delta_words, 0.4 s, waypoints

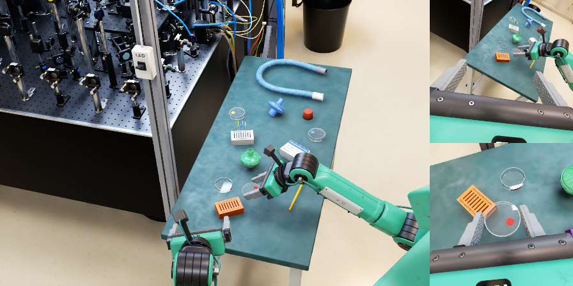R 51 1266 1188, -69 66 29, 38 -1 92, 59. L -84 1016 839, 3 44 90, 99 -13 3, 110. Base. Camera 1332, -3 67 74, 100 5 0

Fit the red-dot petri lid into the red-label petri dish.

R left 79 up 2 away 51 cw 2 close 3 L right 0 tipaway 0 B500500500
